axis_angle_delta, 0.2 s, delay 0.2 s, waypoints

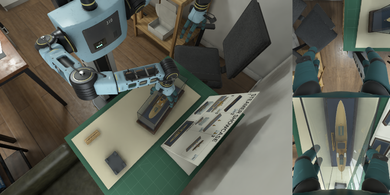R 500 34 963, 1 0 -100, 98 17 1, 102, tips 18 -59 131, 19 60 132, -19 60 131, -19 -59 132. L 378 366 1083, 0 0 -100, 0 -100 0, 112, tips 19 66 131, 19 -66 131, -19 -66 131, -19 66 131. Base. Camera 702 -278 1687, -32 30 -90, 69 72 0

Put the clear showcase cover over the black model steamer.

right position: 0.0 0.0 0.5; rotation: 0.02 0.50 0.87 0.8; gripper: 11.2; thumb: 0.0 -0.8 0.0; index: 0.0 0.6 0.0; middle: 0.0 0.7 0.0; ring: 0.0 -0.8 0.0
left position: 0.0 0.0 0.0; rotation: 0.69 -0.73 0.01 0.1
base: 0.0 0.0 0.0
